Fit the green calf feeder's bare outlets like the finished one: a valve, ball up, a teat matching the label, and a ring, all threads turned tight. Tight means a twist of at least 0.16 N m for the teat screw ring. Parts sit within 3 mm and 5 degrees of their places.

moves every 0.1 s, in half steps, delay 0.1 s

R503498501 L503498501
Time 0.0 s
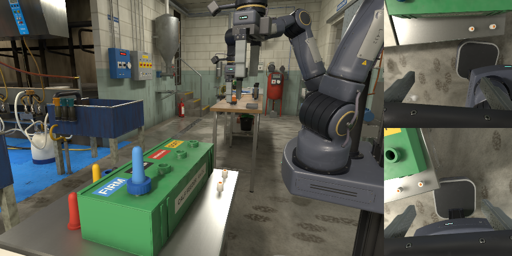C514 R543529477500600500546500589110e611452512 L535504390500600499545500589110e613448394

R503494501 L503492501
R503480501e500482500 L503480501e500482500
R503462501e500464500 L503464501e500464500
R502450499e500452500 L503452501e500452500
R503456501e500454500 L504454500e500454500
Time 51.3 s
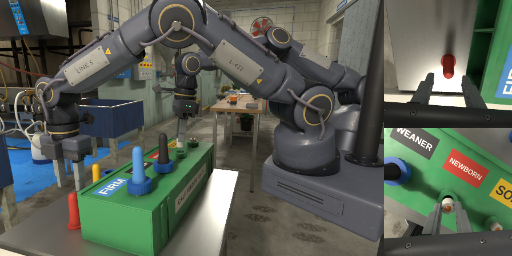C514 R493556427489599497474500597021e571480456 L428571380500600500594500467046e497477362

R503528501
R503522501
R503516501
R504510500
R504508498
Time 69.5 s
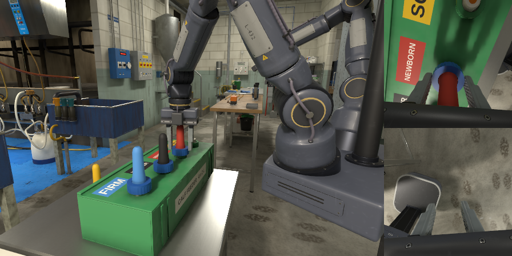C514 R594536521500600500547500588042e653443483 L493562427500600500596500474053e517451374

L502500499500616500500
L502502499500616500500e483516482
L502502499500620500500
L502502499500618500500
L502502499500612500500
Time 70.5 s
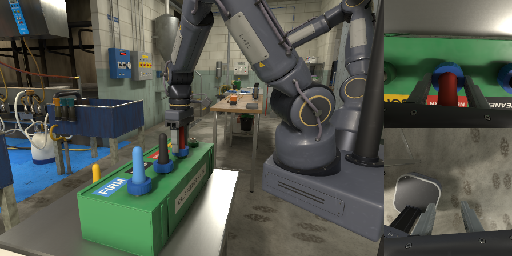C514 R594536521500600500547500588042e653443483 L493562427500600500459500409053e512456367

L502500499500500500500
hold
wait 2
L502498499500454500500
L502498499500408500500e508492510
L502498499500384500500
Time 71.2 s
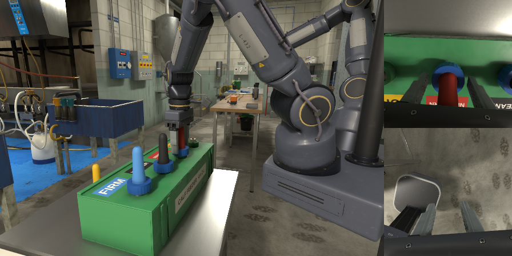C514 R594536521500600500547500588042e653443483 L493562427500600500469500405065e512456368

L501498497500384500500
L502498499500382500500
L502498499500384500500
L502498499500382500500
L504498498500384500500
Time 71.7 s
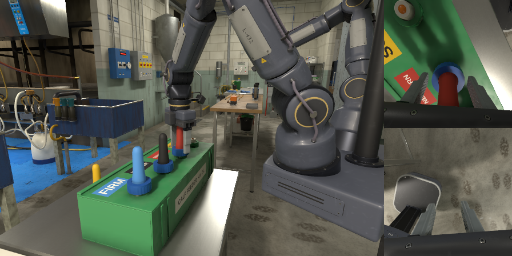C514 R594536521500600500547500588042e654443483 L493562427500600500566500425065e516453372

L504498498498382501500
L502498499500384500500e503494510
L502498499500384500500
L502500499500384500500
L502500499500384500500
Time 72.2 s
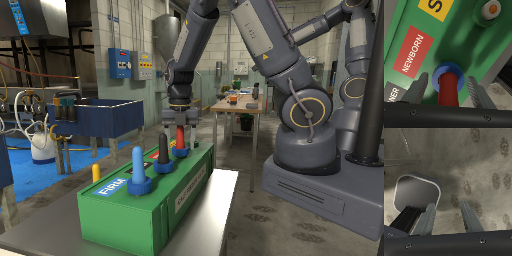C514 R594536521500600500547500588042e653443483 L493562427500600500598500519065e518450375

L502498499500384500500
L502498499500384500500
L502498499500382500500
L502498499500384500500
L502498499500382500500e507496508
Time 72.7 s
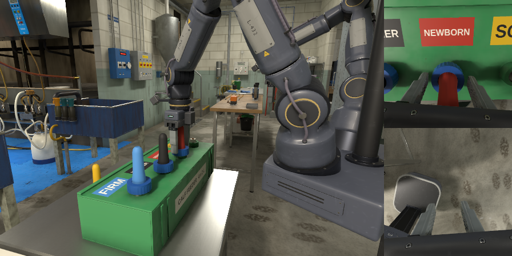C514 R594536521500600500547500588042e653443483 L493562427500600500535500594065e520448379

L502498499500382500500
L501498497500382500500
L502498499501382502500
L502498499501390502500
L502498499500432500500
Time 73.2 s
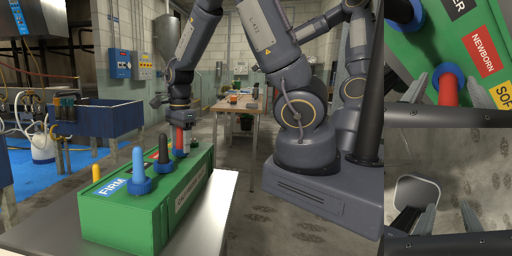C514 R594536521500600500547500588042e653443483 L493562427500600500436500577065e523447381

L501498497500472500500
L501500497
L502500499500500500479
hold
hold
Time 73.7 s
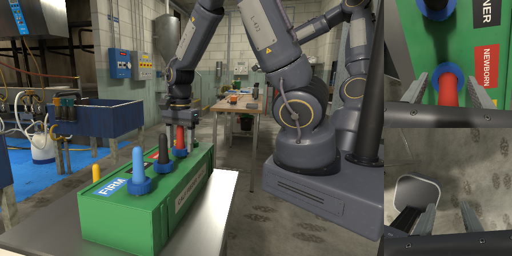C514 R594536521500600500547500588042e653443483 L493562427500600500415500553065e523446383

hold
hold
hold
L502498499500508500500
L502498499500546500500
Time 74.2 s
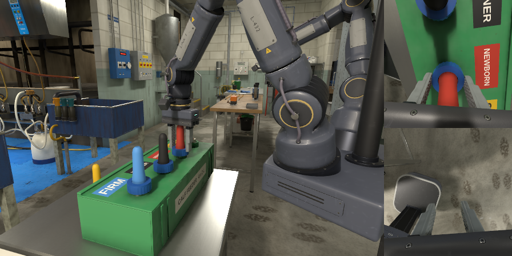C514 R594536521500600500547500588042e653443483 L493562427500600500416500553052e523446383

L502498499500588500500
L501498497500612500500e489508483
L501498497500616500500
L502498499500618500500
L502498499500616500500
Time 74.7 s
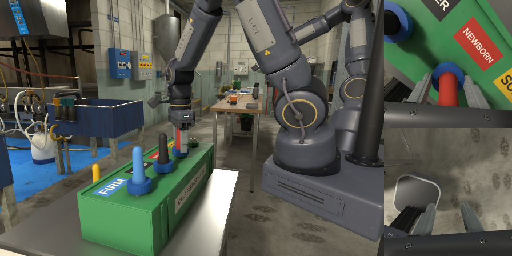C514 R594536521500600500547500588042e654443483 L493562427500600500473500596052e521447380

L502498499500616500500
L502500499500618500500
L502500499500620500500
L502500499500618500500
L502500499500616500500e487510484
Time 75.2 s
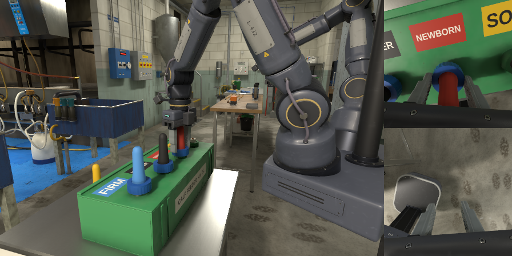C514 R594536521500600500547500588042e653443483 L493562427500600500569500572052e520449377

L502500499500620500500
L502500499500620500500
L502500499500618500500
L502500499500618500500
L502500499500620500500
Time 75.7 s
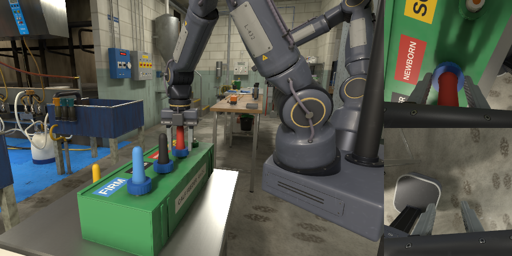C514 R594536521500600500547500588042e653443483 L493562427500600500597500478052e517451374

L502500499500618500500e486514483
L504500498500616500500
L504500498500616500500
L504500498500618500500
L504500498500616500500
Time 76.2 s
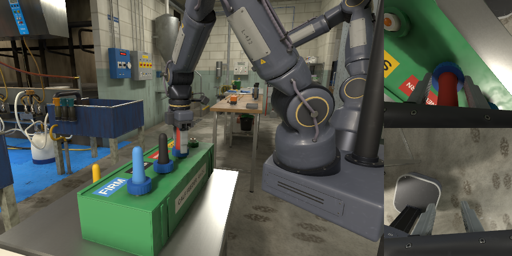C514 R594536521500600500547500588042e653443483 L493563427500600500528500404052e514454370

L504500498500616500500e482520480
L504500498500618500500
L504500498500614500500
L504500498500590500500
L504500498500560500513
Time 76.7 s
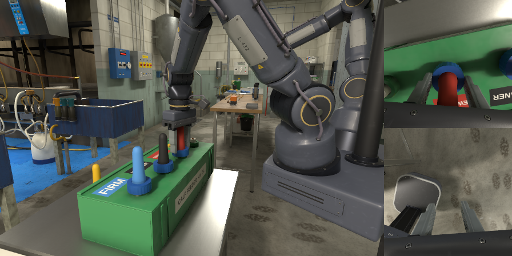C514 R594536521500600500547500588042e654443483 L493563427500600500433500426052e511458366

L504500498500530500500
hold
hold
hold
hold
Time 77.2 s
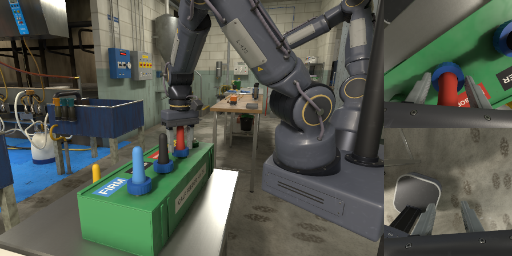C514 R594536521500600500547500588042e653443483 L493563427500600500415500448064e510459364

hold
hold
L502500499500456500500
L502498499500412500500
L500498500500390500500
L500498500500392500500e508488514
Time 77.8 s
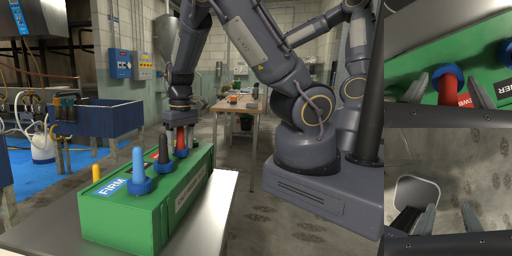C514 R594536521500600500547500588042e653443483 L493563427500600500434500425065e511458366

L502498499500392500500
L501498497500390500500
L502498499500392500500
L502498499500390500500
L502498499500388500500
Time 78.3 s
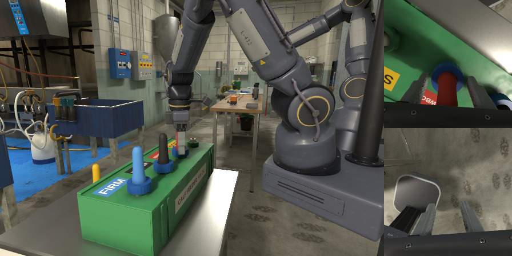C514 R594536521500600500547500588042e653443483 L493563427500600500524500403065e514454370

L502498499500390500500
L502498499500390500500e507494512
L502498499500392500500
L502498499500392500500
L502498499500390500500
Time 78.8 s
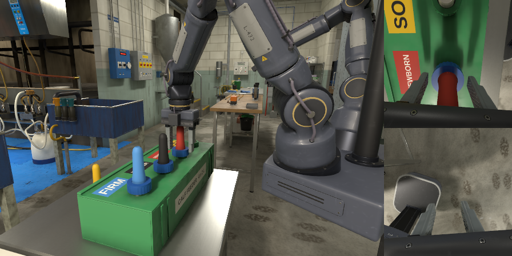C514 R594536521500600500547500588042e653443483 L493563427500600500594500466065e517451373

L502498499500390500500
L502498499500390500500
L502498499500390500500
L502500499500392500500e503498510
L502500499500392500500
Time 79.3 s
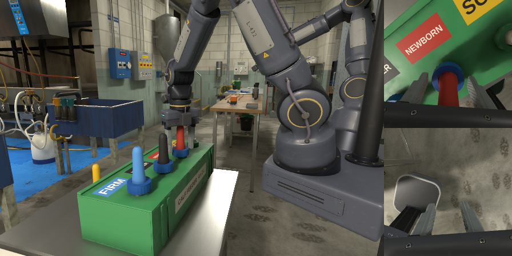C514 R594536521500600500547500588042e653443483 L493562427500600500581500559065e519449377

L502498499500388500500
L502498499500388500500
L502498499500390500500
L502498499500392500500
L502498499500390500500
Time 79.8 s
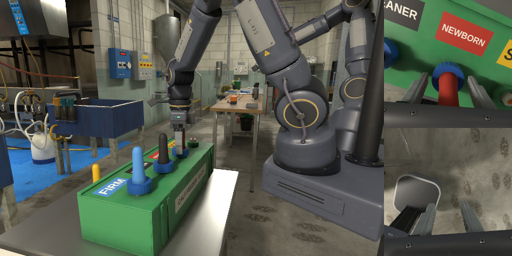C514 R594536521500600500547500588042e653443483 L493563427500600500497500600065e521448380

L502498499500392500500
L501498497500390500500e504498507
L501498497500390500500
L501500497500396500500
L502498499501432502500
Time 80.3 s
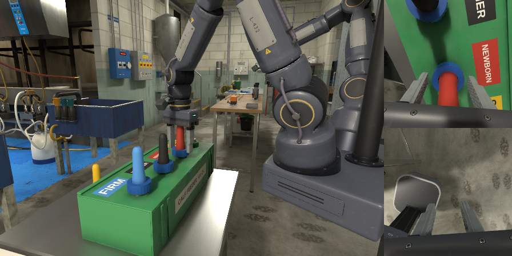C514 R594536521500600500547500588042e653443483 L493562427500600500416500554065e523446382

hold
L502498499500496500500
L502500499500500500479
hold
hold
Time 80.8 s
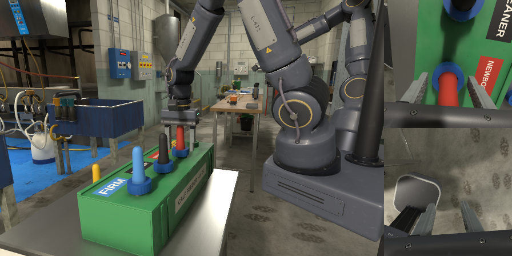C514 R594536521500600500547500588042e653443483 L493562427500600500404500526065e524446383

hold
L502498499
hold
L502498499500508500500
L502498499500546500500
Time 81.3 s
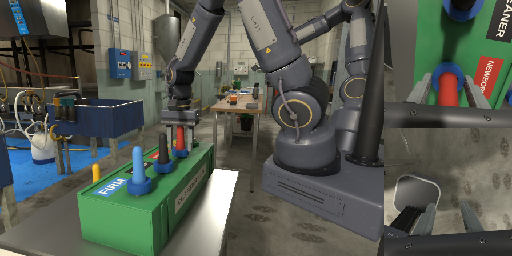C514 R594536521500600500547500588042e653443483 L493562427500600500404500527054e524446383

L502498499500588500500
L502498499500612500500
L502498499500618500500
L502498499500618500500
L502498499500618500500e487508484
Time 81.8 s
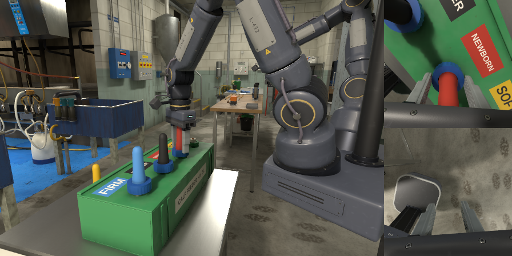C514 R594536521500600500547500588042e653443483 L493563427500600500455500589054e522447381

L502498499500616500500
L502498499500616500500
L502498499500616500500
L502498499500616500500
L502498499500618500500
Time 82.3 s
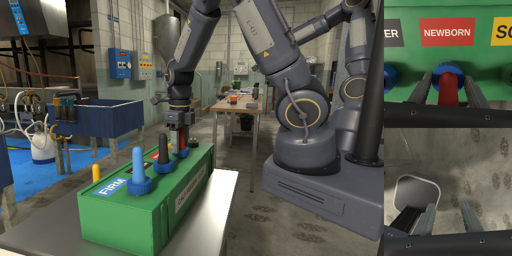C514 R594536521500600500547500588042e653443483 L493563427500600500553500585054e520448378

L502498499500618500500
L502498499500618500500
L502500499500616500500e489512483
L502500499500618500500
L502500499500618500500
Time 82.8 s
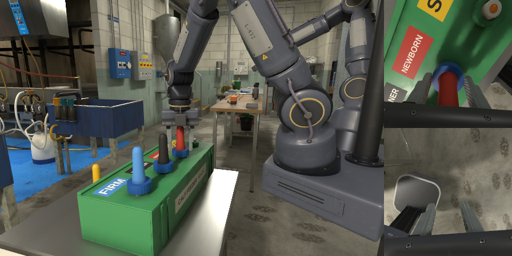C514 R594536521500600500547500588042e653443483 L493563427500600500600500498054e518450375

L502500499500620500500
L502500499500616500500
L502500499500616500500e484514484
L502500499500616500500
L502500499500618500500
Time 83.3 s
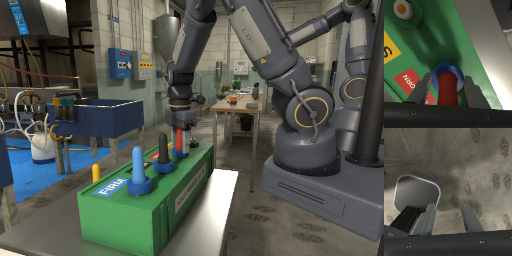C514 R594536521500600500547500588042e653443483 L493563427500600500549500413054e515453372

L502500499500618500500
L502502499500618500500
L502502499500614500500e481520481
L502502499500590500500
L502502499500560500500
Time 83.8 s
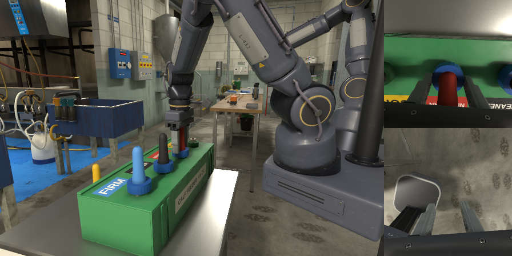C514 R594536521500600500547500588042e653443483 L493563427500600500453500412053e512457367

L502502499500530500500
L504502498
L504502498500504500490
hold
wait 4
L504502498500528500500
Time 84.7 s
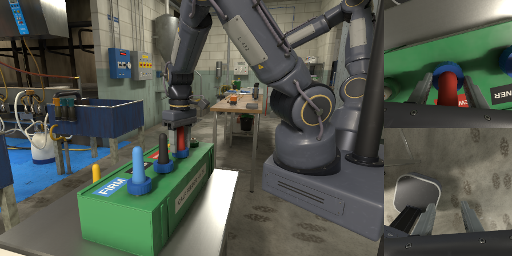C514 R594536521500600500547500588042e653443483 L493563427499600500437500422052e511458366

L504502498500550500500
L502502499500544500500
hold
hold
hold
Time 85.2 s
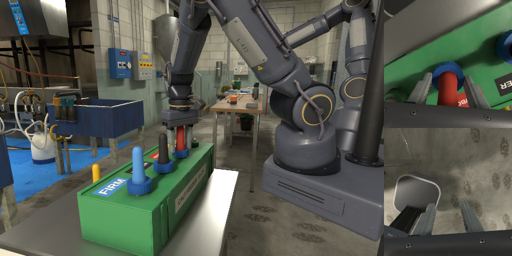C514 R594536521500600500547500588042e653443483 L493563427500600500422500438053e510459365

L504502498500506500517
hold
hold
hold
hold
hold
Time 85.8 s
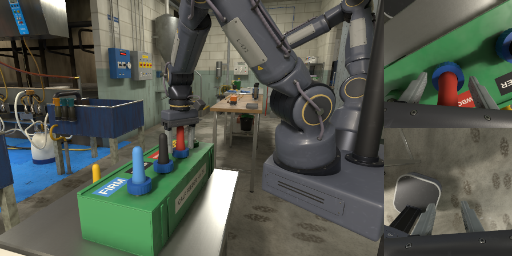C514 R594536521500600500547500588042e653443483 L493563427500600500420500440070e510459365

L495496498500492500500
L483484498500478500500
L459480500500460500500
L431484499500442500500
L409494500500432500500
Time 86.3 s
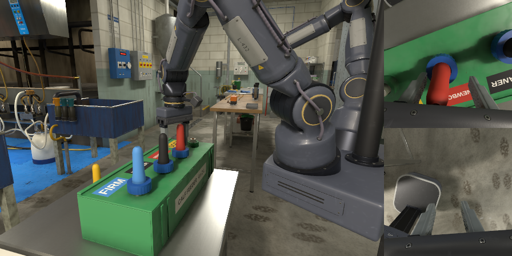C514 R594536521500600500547500588042e653443483 L487560427500600500434500425070e510458365

L399504498500430500500
L394508498500426500477
L396510497500428500500e458544519
L394510498499428503500e458548523
L394512498499428503500
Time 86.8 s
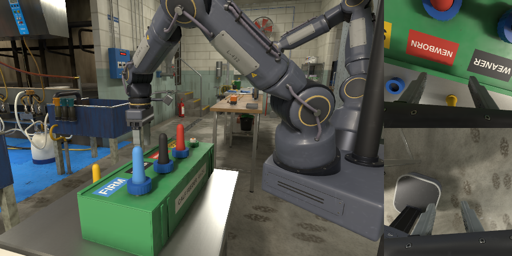C514 R594536521500600500547500588042e653443483 L460562427501600500492500400070e502466369

L395510500499428503500
L394510501501428502500
L398514501501428502500
L404520500500428500500
L424526498498436501500
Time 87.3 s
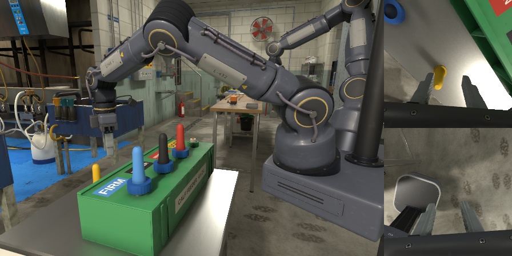C514 R593536521500600500547500588042e654443483 L433565427500600500554500416047e491480378

L452528499499450503500
L477522499499468503500
L493510499501486502500
hold
hold
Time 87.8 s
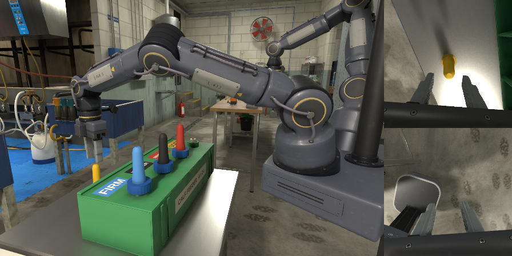C514 R594536521500600500547500588042e654443483 L423571426500600500578500437047e487490385

hold
L504514500
L506534499
L505554497
L504562498
L504554498
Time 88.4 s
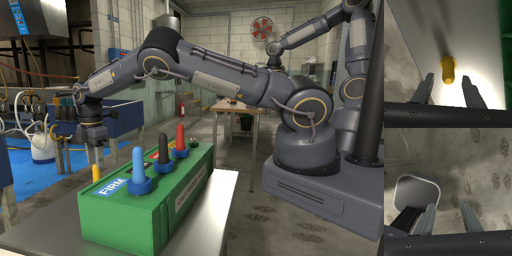C514 R594536521500600500547500588042e654443483 L424577426500600500577500437047e486493385

L504540498
L502518499
hold
hold
L502496499500500500473
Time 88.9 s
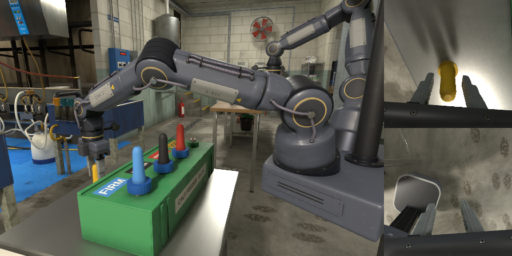C514 R594536521500600500547500588042e654443483 L424586426500600500577500437047e484497386

hold
hold
hold
hold
hold
L504494500500498500500
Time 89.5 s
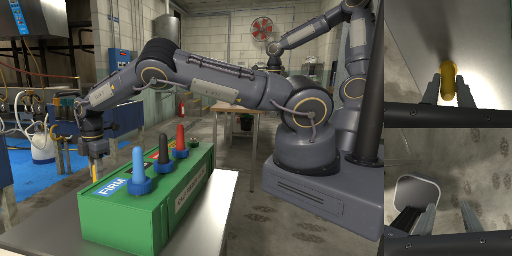C514 R593536521500600500547500588042e654443483 L424586426500600500577500437024e484497386

L504476500500494500500
L505452502500490500500e506478494
L511422508500484500497e512460493
L520402516500478500500
L537400530500476500500
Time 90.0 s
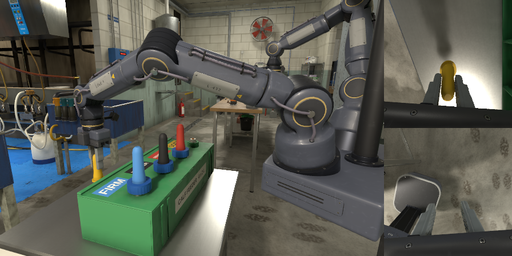C514 R593536521500600500547500588042e654443483 L425575427500600500583500444022e486492385

L553410544500476500500
L571432555500476500500
L584448561500476500500
L594462556500476500500
L605466550500474500500
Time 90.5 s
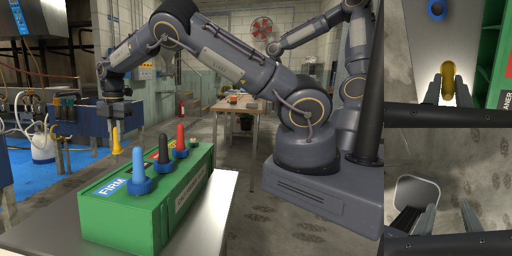C514 R594536521500600500547500588042e653443483 L441557440500600500593500463021e493476387

L610470538499474498500e538450500
L613472532499476498500e539454497
L616474528500476500500
L615474524500476500500
L616476521502476499500
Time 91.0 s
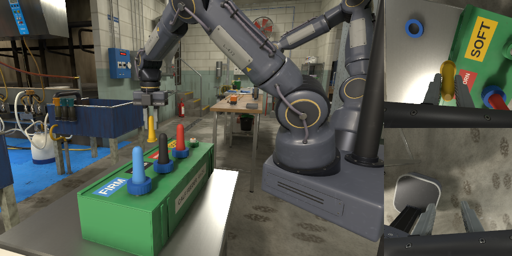C514 R594536521500600500547500588042e654443483 L470550449499600500599501485021e504461387

L615478519501476497500
L614478517499474498500
L609478516499476498500
L585484510500480500500
L560488506502486499500
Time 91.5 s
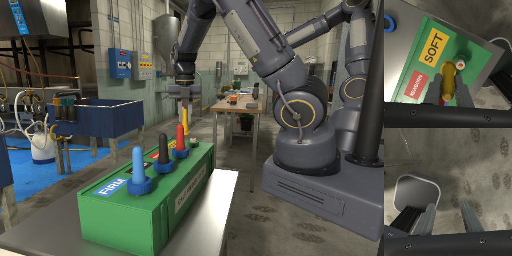C514 R594536521500600500547500588042e654443483 L498545454500600500600500506021e516451387

L530494502
L512496500499498498500
hold
hold
hold
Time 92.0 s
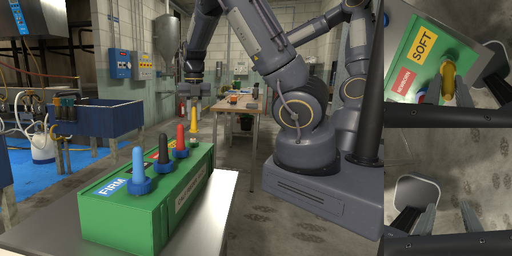C514 R594536521500600500547500588042e654443483 L504544455500600499599500511021e518449387

hold
L499500498
hold
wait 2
L501514497
L501530497503500501500
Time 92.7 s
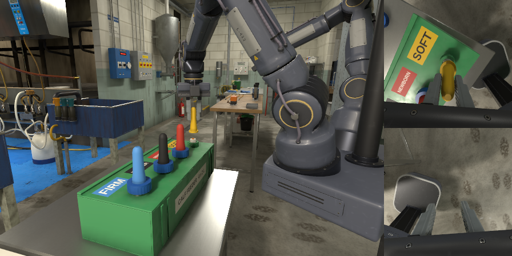C514 R594536521500600500547500588042e654443483 L503544455500600499599500511021e518449387

L501536497
L502530499
L502522499
L502516499
L501514497
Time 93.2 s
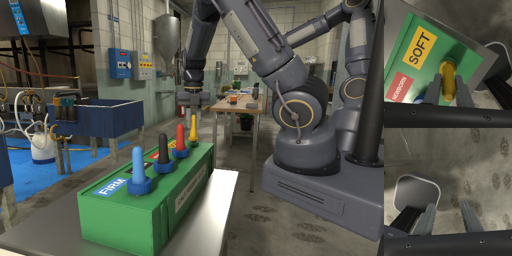C514 R594536521500600500547500588042e654443483 L503551455500600501599500511022e516451389

L501516497e486510503
L501516497499500498497
hold
L501512497499500498506
hold
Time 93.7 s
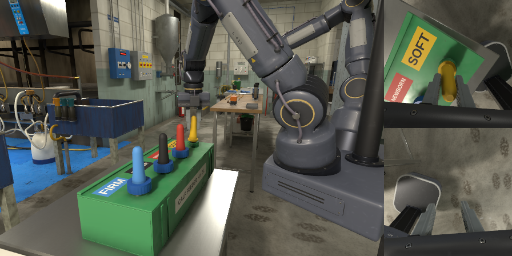C514 R594536521500600500547500588042e653443483 L503552455500600501599500511024e514452389

L502506495500500500504
hold
L501498497500500500504
hold
hold
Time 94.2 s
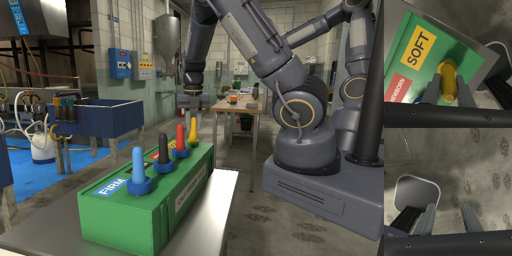C514 R594536521500600500547500588042e653443483 L503553455500600500599500511026e514452389

L502498499500500500520
hold
hold
hold
L502496499501498502500
L502478499501486502500
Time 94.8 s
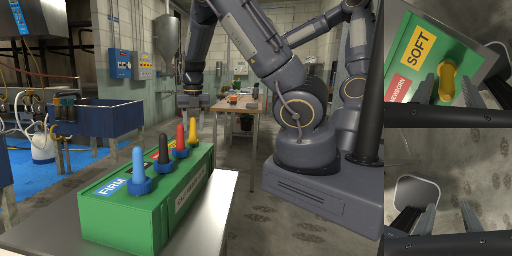C514 R594536521500600500547500588042e653443483 L503553455500600500599500511046e514452389

L502456499500474500500
L499432498500458500500
L491424500500444500500
L470446507500436500500
L444480515499436498500
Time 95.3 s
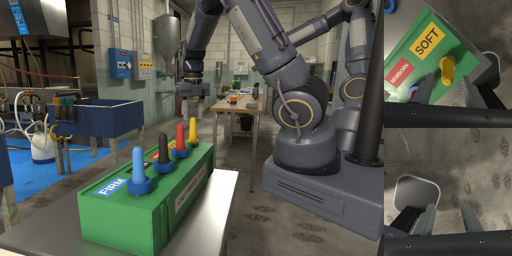C514 R594536521500600500547500588042e653443483 L502541455500600501592500538046e520448386

L421516523499436498500
L405540527500436500527
L404554525500438500500
L402562524501438502500
L406562524501438502500
